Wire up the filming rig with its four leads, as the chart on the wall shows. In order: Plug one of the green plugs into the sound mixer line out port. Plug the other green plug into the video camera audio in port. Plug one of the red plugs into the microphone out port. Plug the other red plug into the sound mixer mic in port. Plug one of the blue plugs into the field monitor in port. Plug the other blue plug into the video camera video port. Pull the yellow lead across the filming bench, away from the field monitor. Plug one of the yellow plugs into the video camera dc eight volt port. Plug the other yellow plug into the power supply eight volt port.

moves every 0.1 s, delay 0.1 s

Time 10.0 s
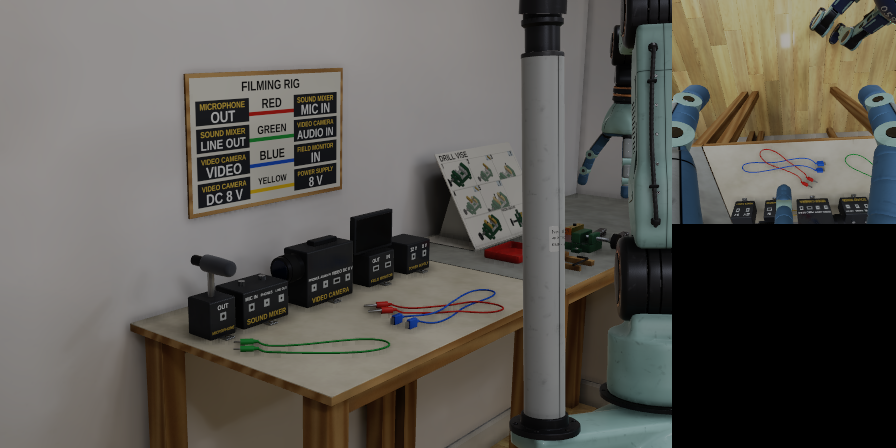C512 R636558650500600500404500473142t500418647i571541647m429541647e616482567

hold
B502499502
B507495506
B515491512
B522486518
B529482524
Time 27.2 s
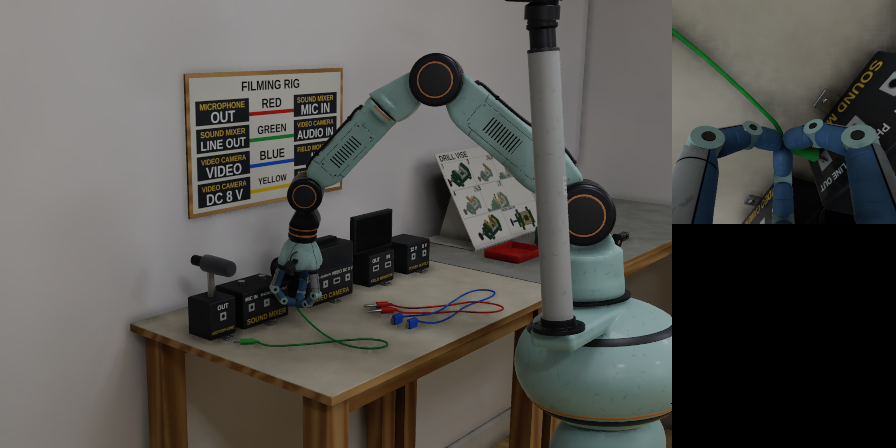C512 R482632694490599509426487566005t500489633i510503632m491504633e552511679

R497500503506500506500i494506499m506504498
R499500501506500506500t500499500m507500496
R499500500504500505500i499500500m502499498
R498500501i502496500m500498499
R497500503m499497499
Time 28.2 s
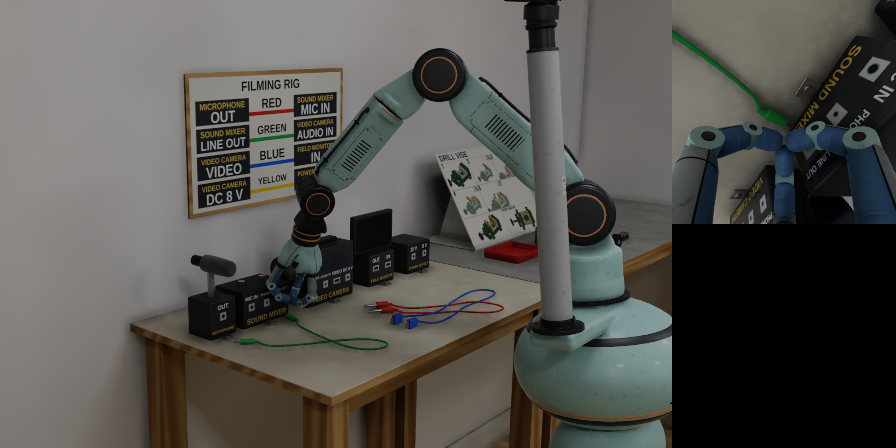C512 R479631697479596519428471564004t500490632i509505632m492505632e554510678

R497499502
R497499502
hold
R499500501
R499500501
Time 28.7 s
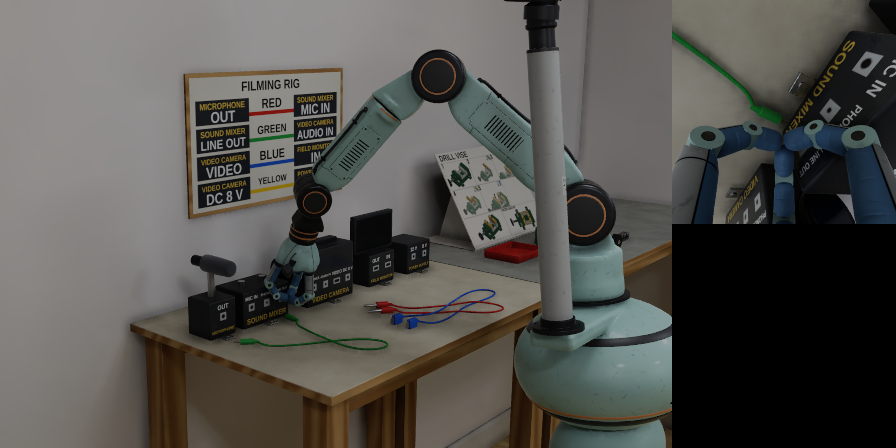C512 R477631698478596519428471563004t500490632i509504632m491505632e553510678

Ri500502501
hold
R498500501i499503501
R497500502
R496499503i500504501
R496499504i500505501
R495499504
R495499504499501500500i500507501
R495500504i501508502
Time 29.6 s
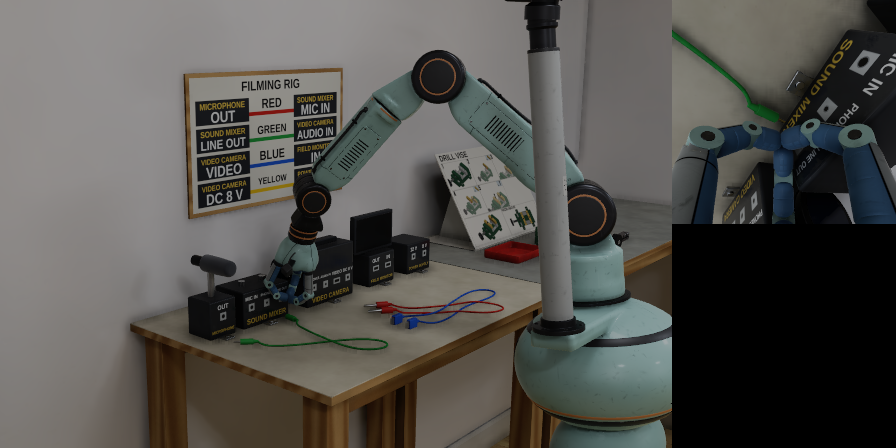C512 R477630699478596520428471562003t500489633i509500632m491504632e553510679

R495500504i501509502m500502501
Ri501510502
Ri502511502
hold
R494499505i502512503m499503501
R493499506i502513503
R492499506i502514504
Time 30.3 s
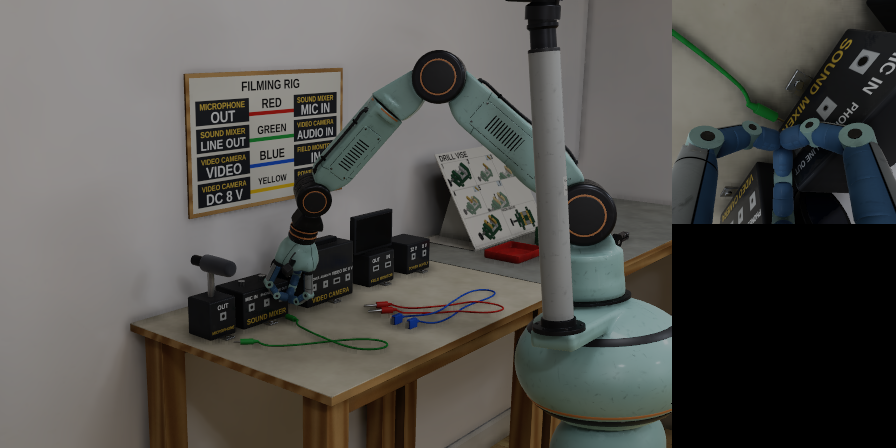C512 R477630699477595520427470562004t500489633i509499631m491504632e553510679

R491498507m499504501
R490498508i502515504m500504501
R489498508i502517504
R489498508i502519504
Ri502520504
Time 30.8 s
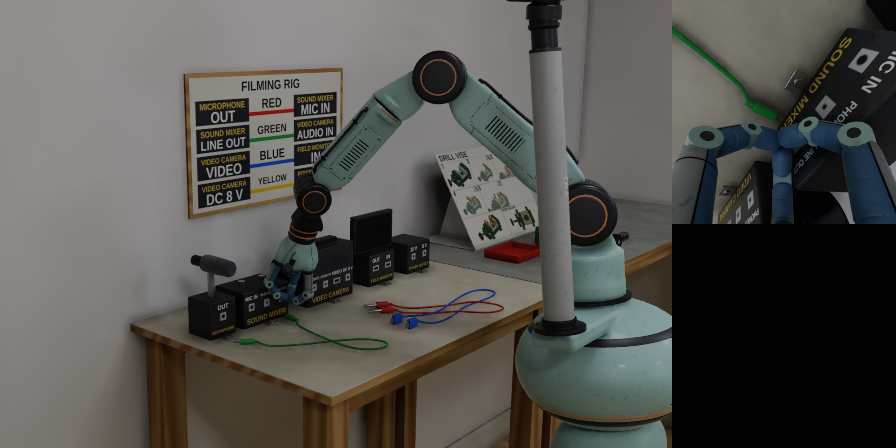C512 R477630699477595520427470561005t500489633i510498631m490504633e553511679

Ri502521504m501505501
Ri502522504m501506501
Ri502523504
R488498508i502524504
R487498509i502525504m501507501
R486498511i502527504
Ri502528504m502507501
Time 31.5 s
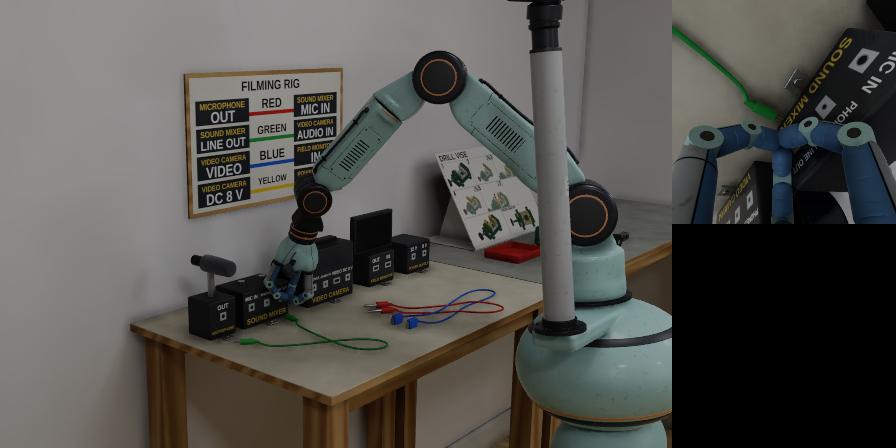C512 R476630700477595520426469560005t500489633i510498631m490503633e553511679

R485498512i502529504
Ri502530504m502508501
Ri502531504
Ri502532504m502509501
R486498511i501533504
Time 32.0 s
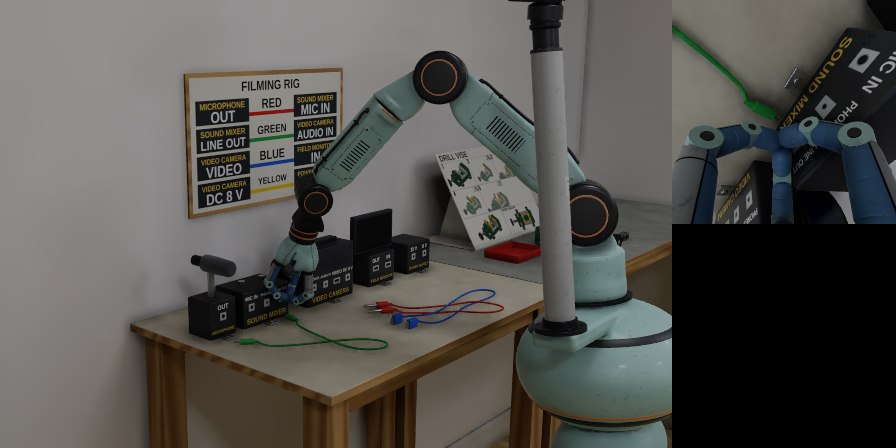C512 R476630700476595520426469560005t500489633i510498631m491503632e553511679

R491498507i501535503m502510501
R500499500t500499500i503536502m500511500
R505499496t500498500i504536501m499510500
R507498494i503531499m498507500
R504499496497504499500t500492500i508531497m492502500
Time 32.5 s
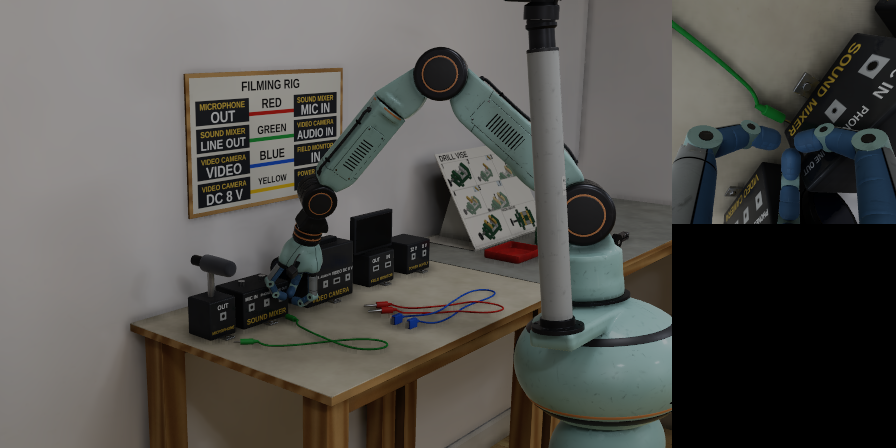C512 R479631698477595520427470561016t500488633i511516633m491514633e554509678

R500500499496504500500i508523497m492497500
R497502502493506503500i508517498m494495500
R496504502490508505500i507513500
R495504503490508505500i506511501
R495505504491507504500i505508502
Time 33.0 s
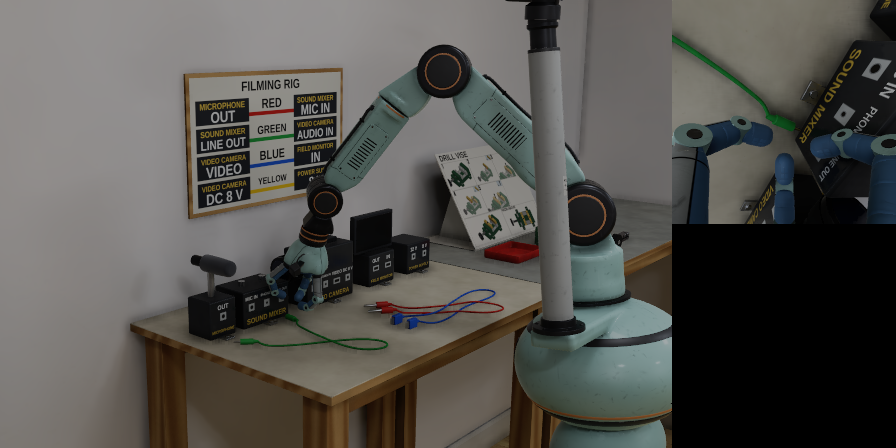C512 R481632695474596512433473569031t500480633i516526631m483510633e555508679

R495505504494505502500i504507503
R495504504496504501500i502505503
R496503504i501504504
Ri501504503
Ri500503503
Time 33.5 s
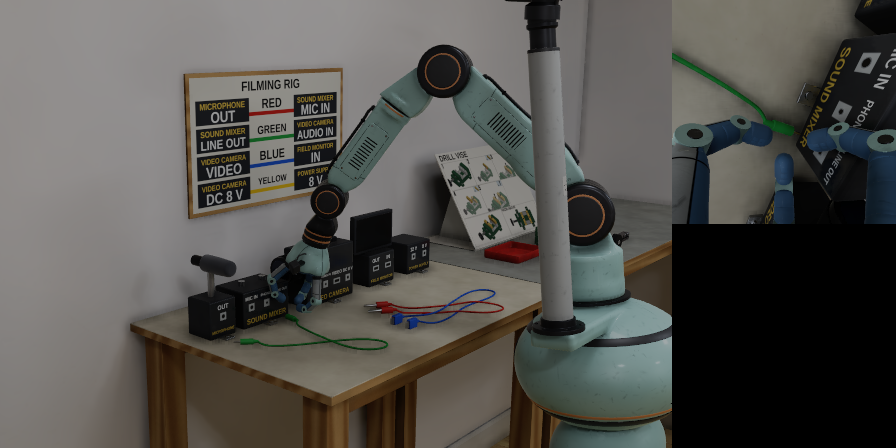C512 R480633695469595507438475574029t500480633i518521633m482510633e556508681

Ri500502502
Ri499501501
R499503500i499501500
R502505497499501499500i499500500
R505507495i500499500
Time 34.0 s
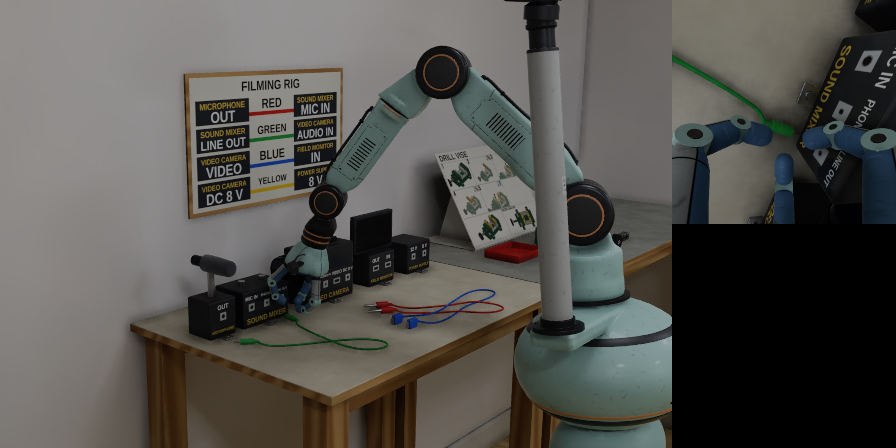C512 R480634696470595506438476575028t500480633i516519634m482510633e556508682

R506507494i501493499
R504507495i501492498
R501509498
R500511500
R500510500
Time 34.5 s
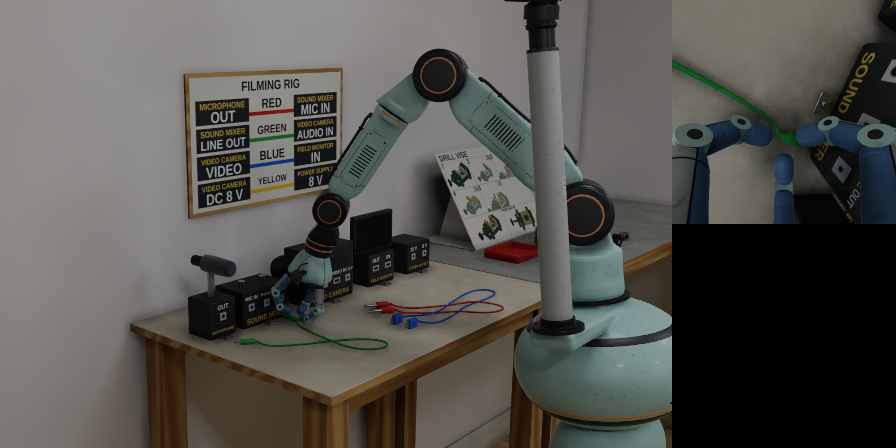C512 R482638693471595506439477575025t500480633i518511633m482510633e554510681

R500507500
R500504500
hold
hold
hold
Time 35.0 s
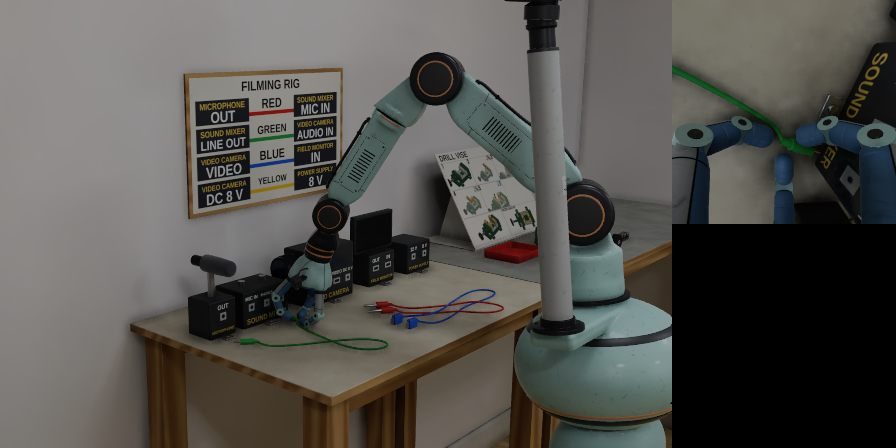C512 R482641693471595505439477575024t500481632i518511633m482510633e553511682

Rt500501501i498498500m502499500
Rt500509501i491495500m505497500
Ri496497500
Rt500504501i495497500m505497500
Rt500502500i497498499m505497499
Rt500501499i497498498m502499498
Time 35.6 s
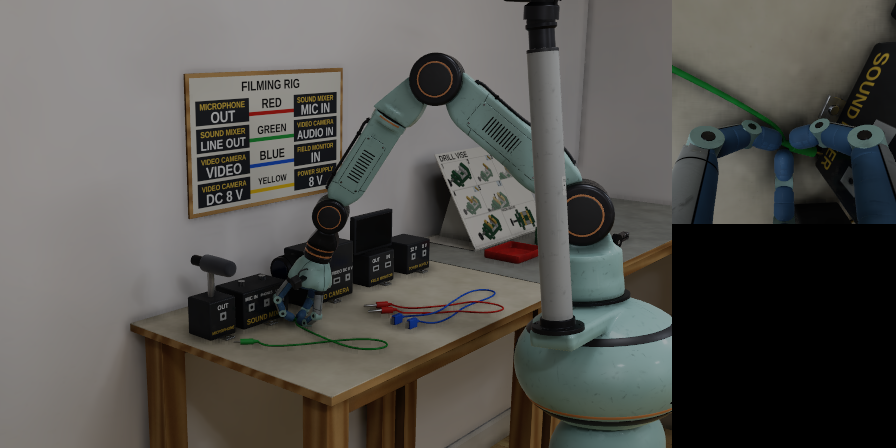C512 R482641693471595505439477575010t500489632i512507633m487507633e553512682

Rt500505497i493496495m506496495
Rt500508495i489494492m510494492
Rt500508495i488494491m512494492
R501498500t500505497i492495494m508497495
R501495499t500502499i495497497m505499498
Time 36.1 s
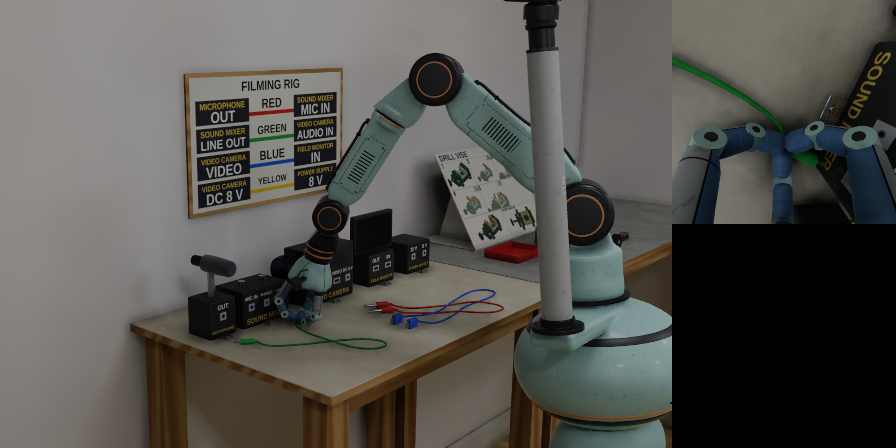C512 R482641693471595506439477575002t500493630i508505631m491503630e553512682

R503491496i496497498m504500499
R505489494t500501500i497498499m502500499
R506486494t500500501i498499500m501501500
R506485493
R504488495
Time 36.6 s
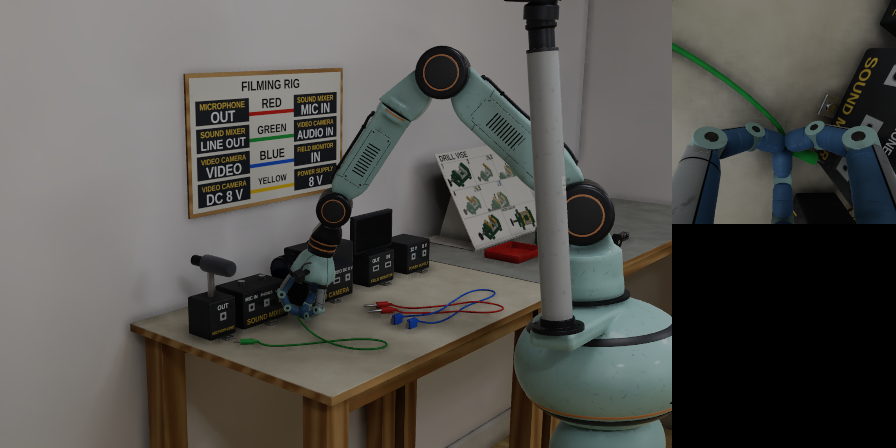C512 R484636691470595506439476575003t500492632i509505632m490504632e556508680

hold
Ri499499500m501501500
hold
R500500500
hold
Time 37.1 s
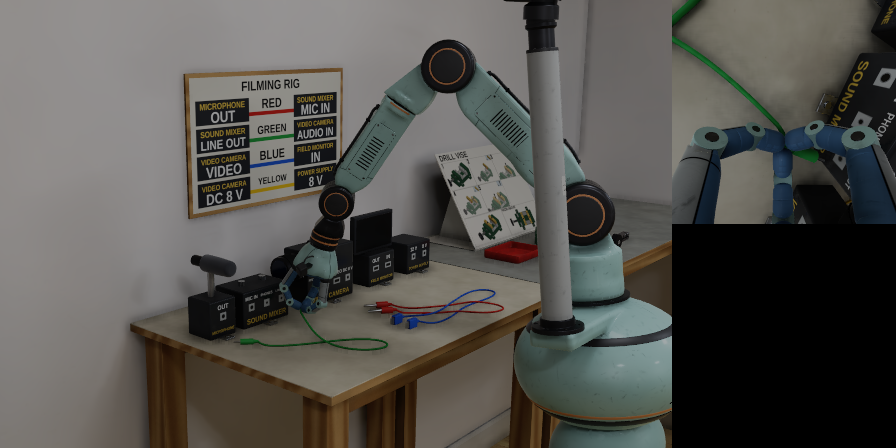C512 R485633690471595506439476575003t500492632i509505633m490505632e558505679

Ri499500499
R500499501501497497500
R500498501503492493500
R500497501505488489500
R500496502506487488500
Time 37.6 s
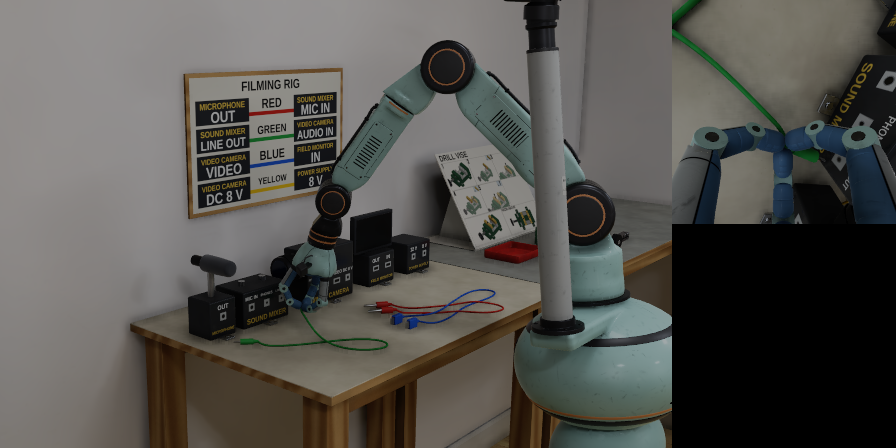C512 R485633690475597506433478571003t500492632i509505633m490505632e557506679

R500497502505490490500
R501498502503494494500
hold
R500499500
hold
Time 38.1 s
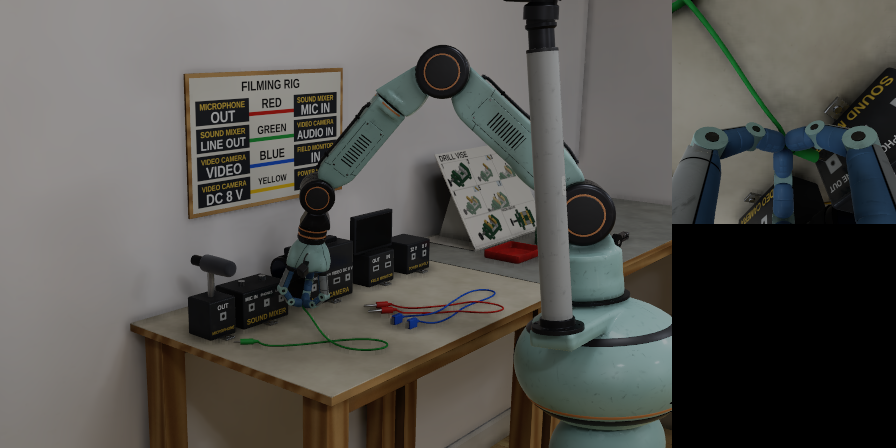C512 R486631691488599510420484558003t500492632i509505633m490505632e555508678

hold
R498501502
R497501503
R496501503
R497501503
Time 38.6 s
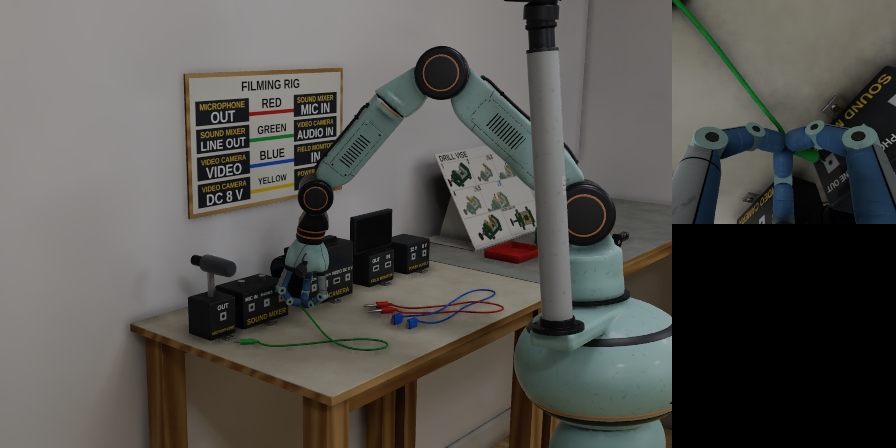C512 R485631692488599510420484558003t500492632i509505633m490505632e555508678

R497501503
R497500503
R497500503
R497500503
R497500502
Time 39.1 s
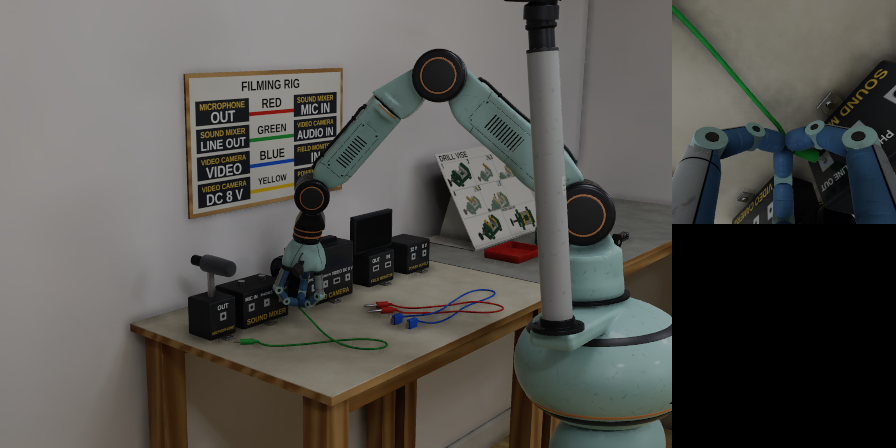C512 R483632694488599510420484558003t500492632i509505633m490505632e554510679

R497500502
R497500503
R497499503
hold
Rt500498500i500501500m502501500
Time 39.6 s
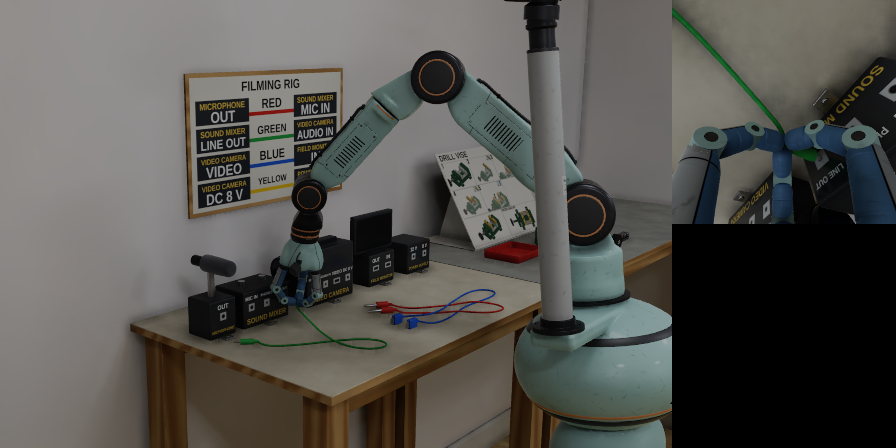C512 R482632695488599510420484558004t500491633i509504633m490504632e553511679

hold
Ri499501500m502502500
hold
R500500500m502503500
hold
Ri498501500
Ri498501499m502503500
hold
Ri497501499
R499500501502501502500
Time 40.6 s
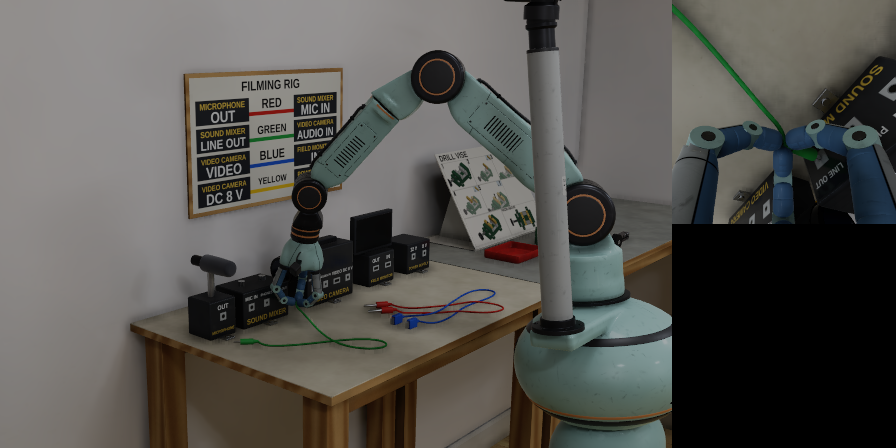C512 R482632695488599510420484558005t500489633i510505633m491504633e553510679

R497500502504502505500m503503500
R496500502505502506500
R496499502505502507500i497502499m503504500
R497499502503501505500
R496499502
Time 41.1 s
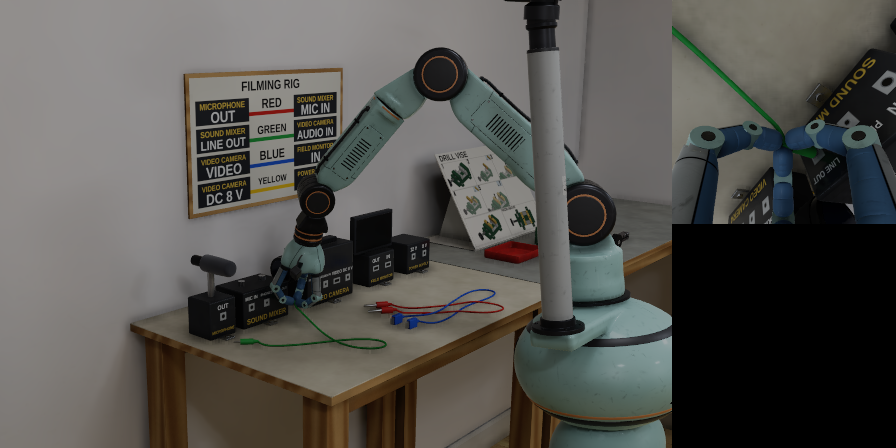C512 R481632695480596517424474559005t500489633i510505633m491504633e554509678

R495500504i496502498m503504499
R494500505t500501500m503505499
R494499505
R493499505m503507500
R492499506i495505499
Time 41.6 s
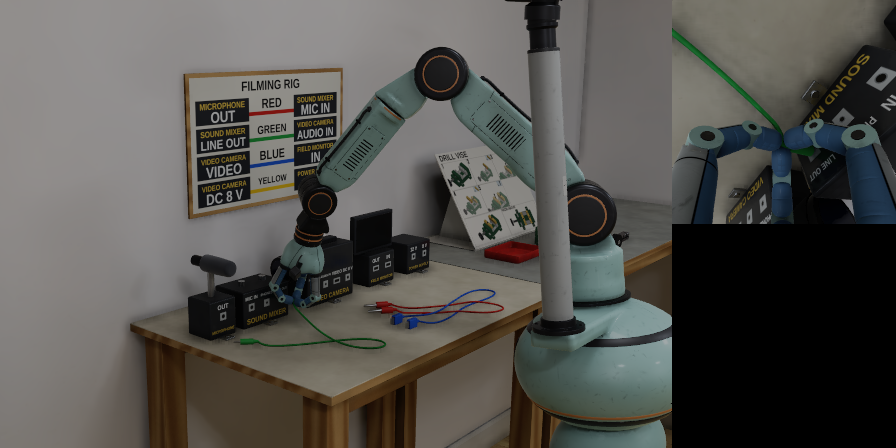C512 R480631696479596518424472559005t500489633i510503632m491503632e554509678

R492499506m504508500
R493498506
R492497507t500503499i494506498m505509500
hold
R492498506t500504499
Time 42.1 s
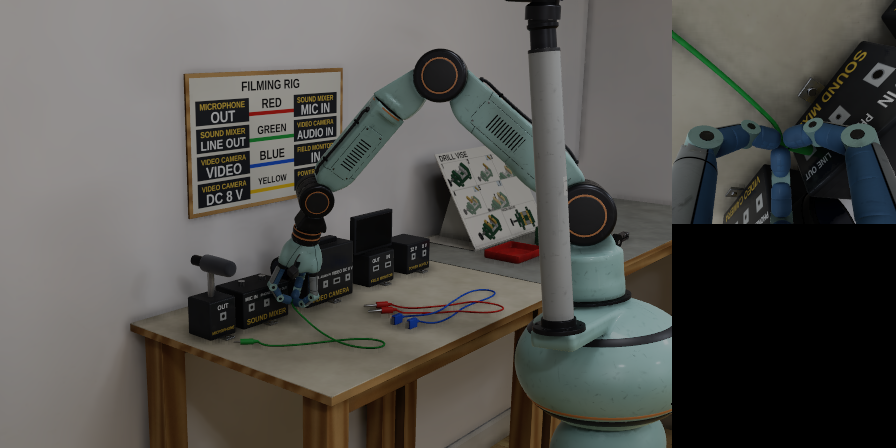C512 R479631697479596518424473559006t500488633i510502633m490502632e553510678

Ri494508498m505511500
Rt500505498i493508498
Rt500503498i496510499m503513501
R496499502t500497498i500513498m498517500
R502500498t500496498i501515498m497518500
R505500496t500495499i501514499m497518501
R505498496i501512500m498510501
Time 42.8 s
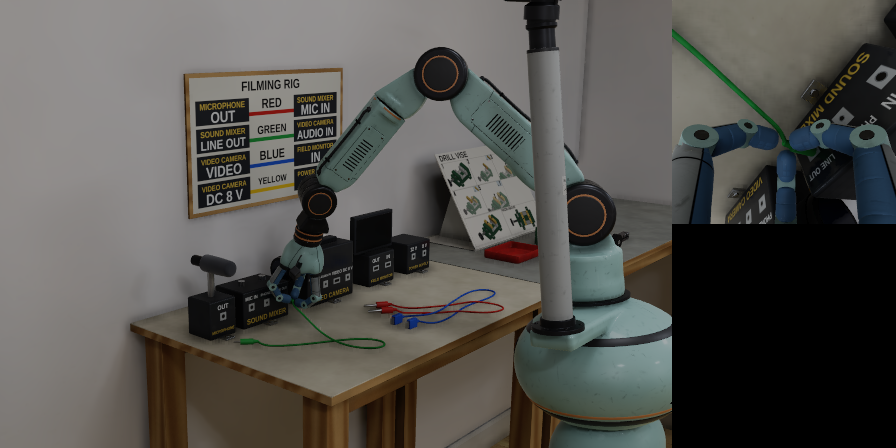C512 R480631696479596518424472559017t500485632i512509630m488515632e554509678

R506494495t500498501i502502502m498499501
R505486495i503494502m498491500
R507479494i502492502m500491500
R509474493t500498500i503495500m498494499
R503480490500498499500
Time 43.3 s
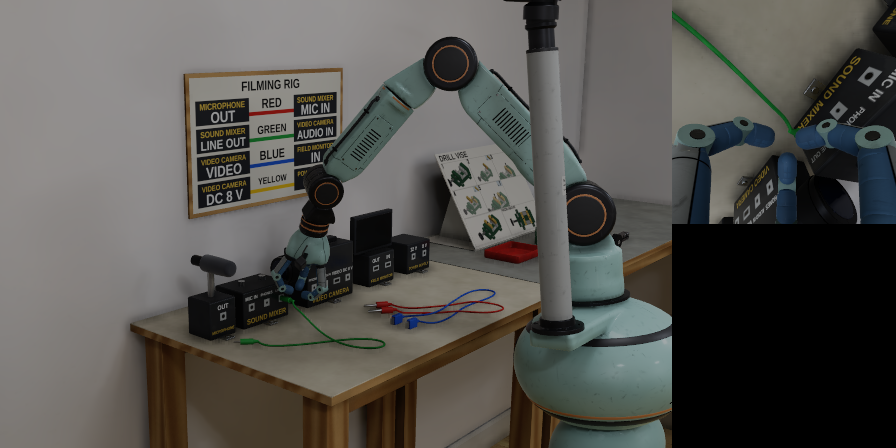C512 R484624693478596518425472559021t500482633i515511633m485512633e559504676

R494493487500495497500i502500500m498499500
R484501480500487494500
R475505471500478490500
R472507466501473487500
R473508465503471487500
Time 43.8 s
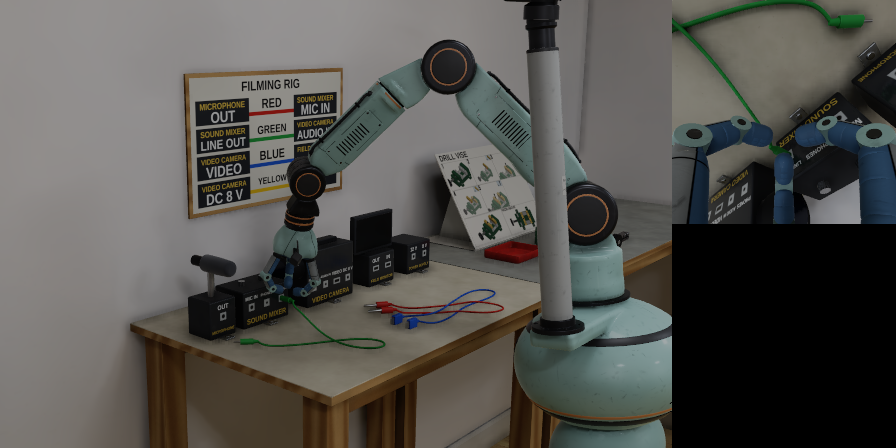C512 R477622682486598514409481538024t500480632i517510633m483510633e556506672

R473511466504471488500
R473515466505473489500
R477518470504481492500
R482520476503489496500
R488517485
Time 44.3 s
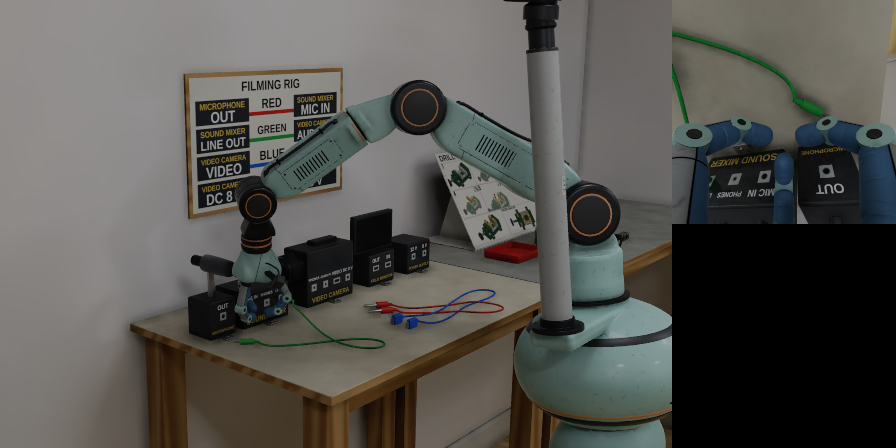C512 R463630664499598518400500493024t500480632i517510633m483510633e541524662

R493512492
R497506497
hold
R500500500500499500500
hold
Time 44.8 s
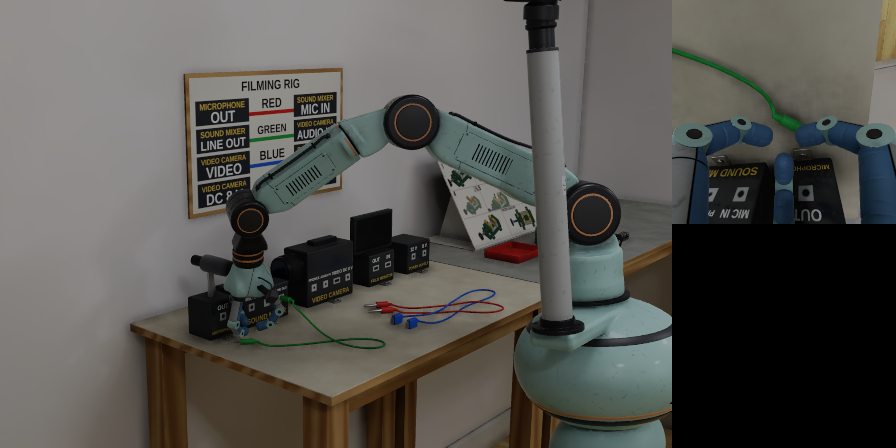C512 R461634661498598519400500490024t500480632i517510633m483510633e537530659

hold
R503502501
R506505501
R508506501
R508506501
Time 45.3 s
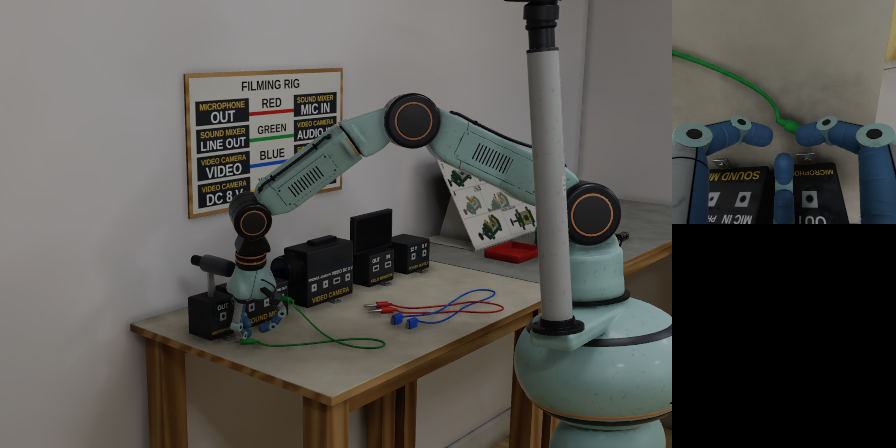C512 R462636661498598519401500490024t500480632i517510633m483510633e537530659

R505508501
R501510500
R500512500
R500510500
R500506500
